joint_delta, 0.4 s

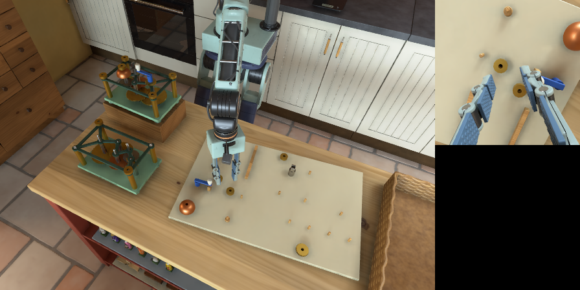R joints -25 56 -6 66 10 53 -26, 639 258 920, 8 8 -99, 67 -74 -1, 42. Torso joints 403. Base. Camera 1120 446 1703, -58 -26 -77, -43 90 1

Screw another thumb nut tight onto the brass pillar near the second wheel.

R496537516493492459468500 B500500500
